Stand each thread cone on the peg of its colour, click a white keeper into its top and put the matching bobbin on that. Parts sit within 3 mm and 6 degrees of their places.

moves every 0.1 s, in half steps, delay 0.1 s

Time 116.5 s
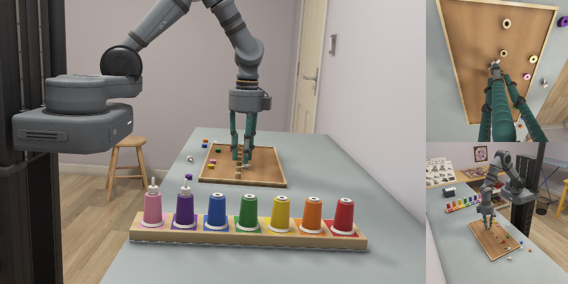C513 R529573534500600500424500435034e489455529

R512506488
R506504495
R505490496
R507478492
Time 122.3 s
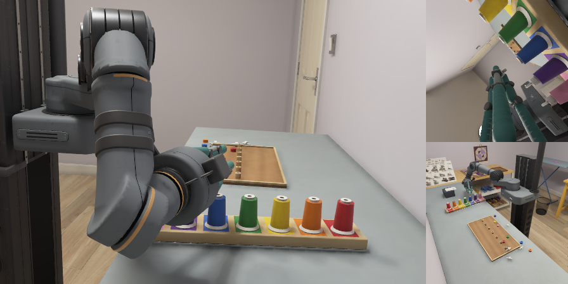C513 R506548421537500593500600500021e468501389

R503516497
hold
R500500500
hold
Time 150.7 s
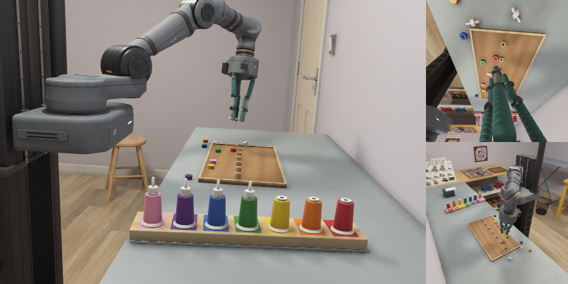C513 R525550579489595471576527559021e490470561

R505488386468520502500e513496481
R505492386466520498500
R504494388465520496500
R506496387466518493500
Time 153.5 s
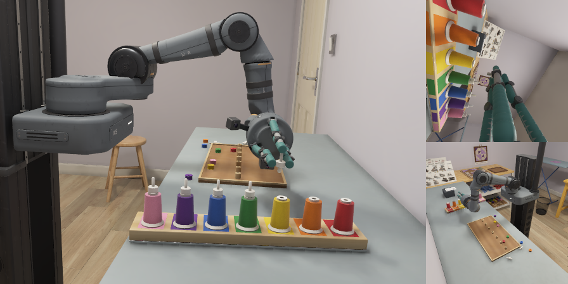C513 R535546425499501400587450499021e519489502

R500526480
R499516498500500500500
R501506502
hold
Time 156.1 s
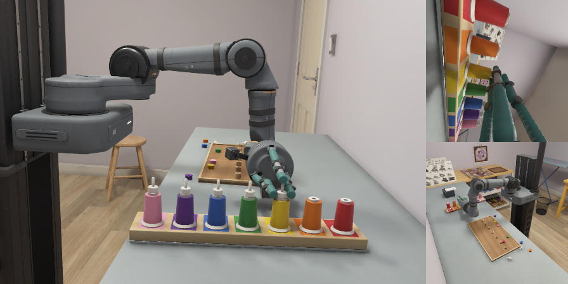C513 R535557423499497400585448501021e524502500

R500516500
R500506500
R500496500
R500488500
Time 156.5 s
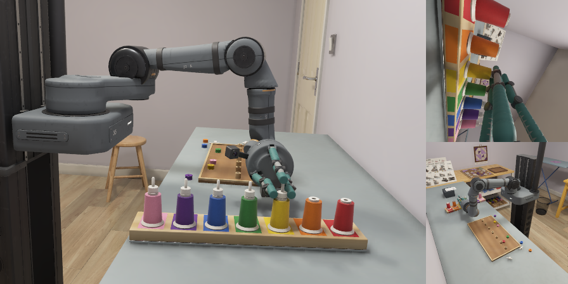C513 R535557423499500400586450500021e522500500

R498488501
hold
R498498501
hold
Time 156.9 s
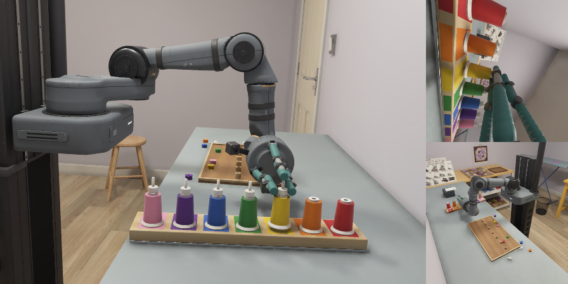C513 R535556423499500400586450499021e522498500

hold
hold
R498506501
R498512501501500502512
R498512501
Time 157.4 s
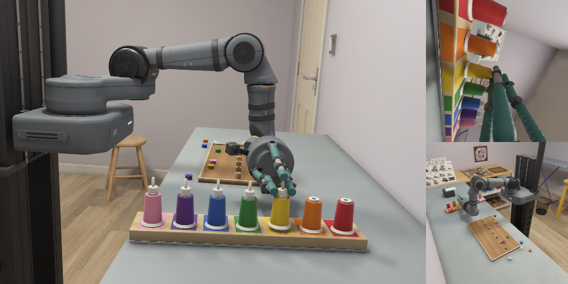C513 R535557423499500400586450499021e522499500

hold
hold
hold
R500500500
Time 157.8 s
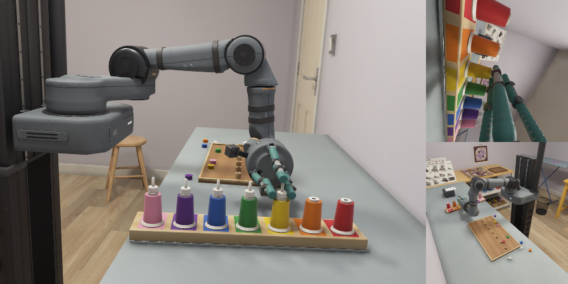C513 R535557423499500400587450499031e522499500

hold
hold
R500496500
R500476500
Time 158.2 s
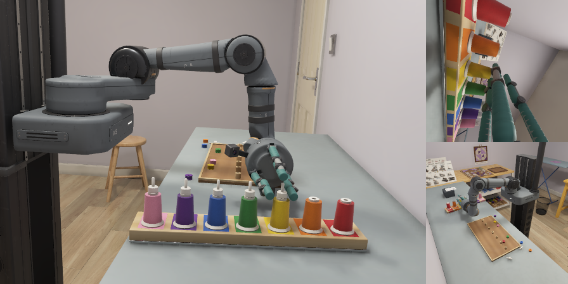C513 R535556423499500400587450499033e522499500

R499456507
R493454543505500496500
R487466583509502491500
R486484608515502484500
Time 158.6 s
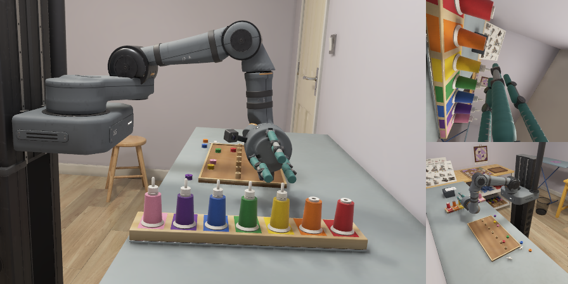C513 R533548435499505400584447497033e519488508

R483498611523502478500
R480506610527504477500e447450586
R479510613529506476500e438454581
R482510614530508473500e445452571
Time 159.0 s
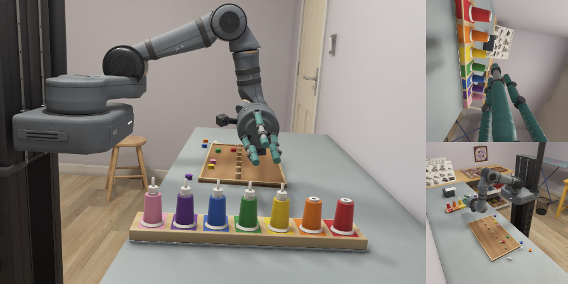C513 R529549456500522402575436485033e508478527

R484510613530508473500e446456564
R483510611530510475500e443460557
R481510612531512477500
R482510614531512477500
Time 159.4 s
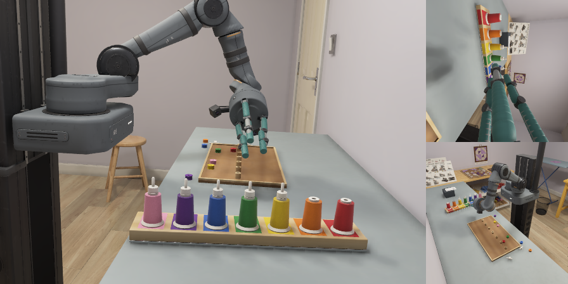C513 R525551480499542409561428466033e496469539

R484510613529512478500
R482508614529514478500
R482508614530516480500
R482508614530518480500
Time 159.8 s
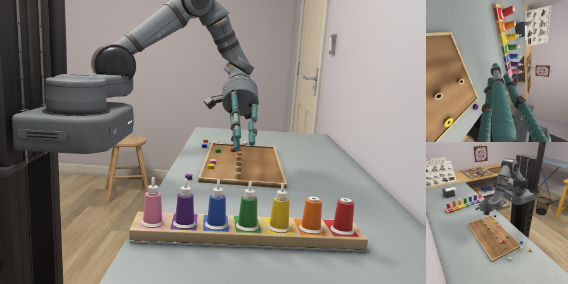C513 R521553507500563422542429443033e486463548

R484508613531518481500
R482508614531518481500
R483508616529520482500
R483508616530520484500e469500523
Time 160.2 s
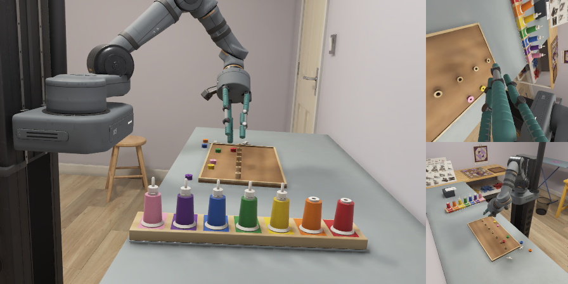C513 R517554529500576435526438426033e478460553

R484510613531522486500
R482508614531522486500
R483506616531522486500
R483506616530524489500
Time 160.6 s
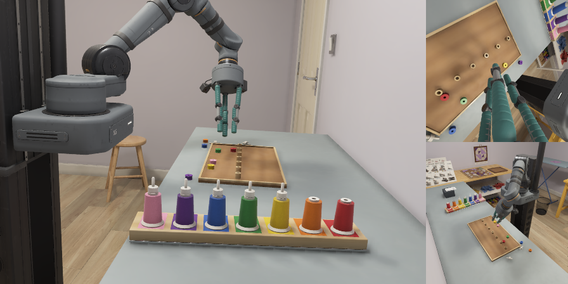C513 R513556557500590456504456410033e472460558

R483508616531524490500
R484508615531524490500
R484508615532524492500
R483510616531526495500
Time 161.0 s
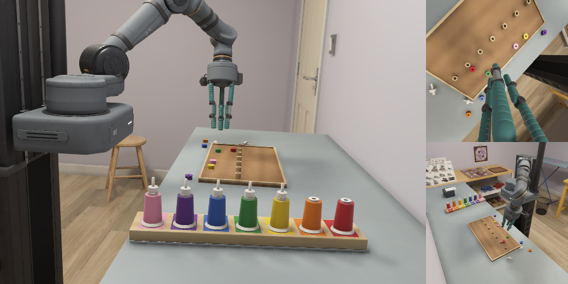C513 R510557578500596473488473404033e469462562

R483512616531526495500e484518523
R484520613531524495500e483524525
R484530609529522496500
R488544594522518499500
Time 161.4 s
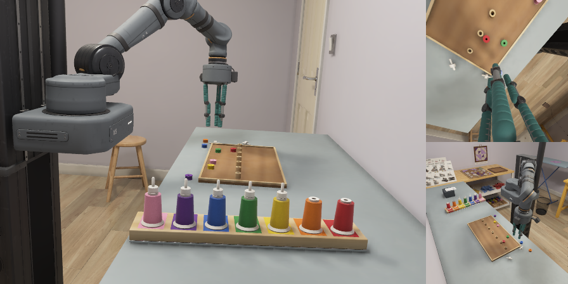C513 R506561602500600493470494405033e466467568

R490554575515512500500
R496550544
R499536516
R501520502
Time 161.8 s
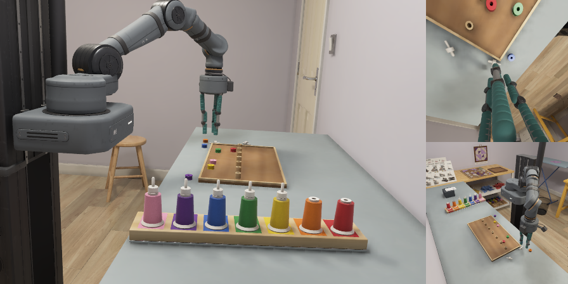C513 R504571613500600499465499406033e467474573

R502508499
hold
hold
hold
R501512497
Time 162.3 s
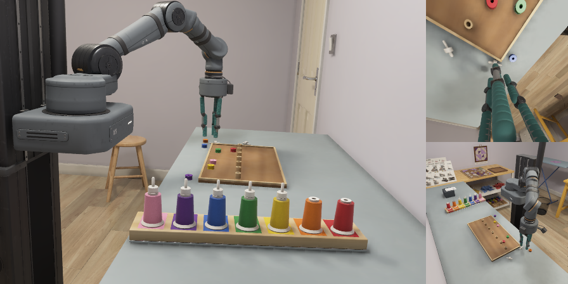C513 R504572613500600500465500406033e467474573

R503520497
R503520497
R502514499
R498508501
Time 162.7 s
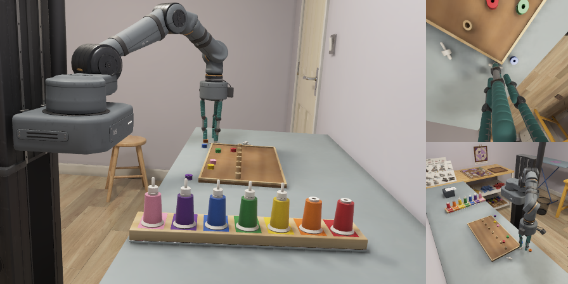C513 R505575612500600500465500406033e468476573

R497506503
R496506511501502502500
R496506520
R494506525
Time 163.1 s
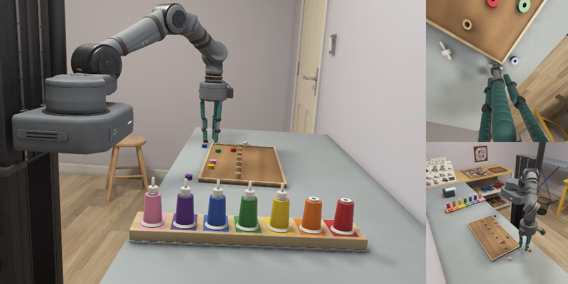C513 R504575614500600500464500407033e468477574

R494506525
R497506517
hold
R498498501
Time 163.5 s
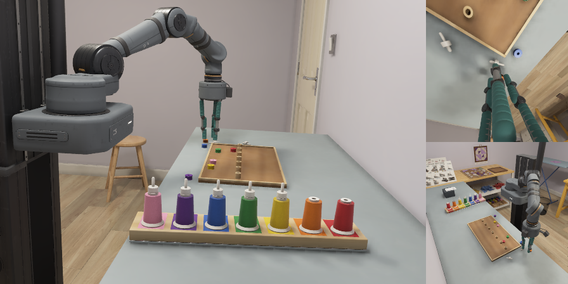C513 R504575617500600500464500407033e468478576

R499492498
R502492490
R502498481
R502506486
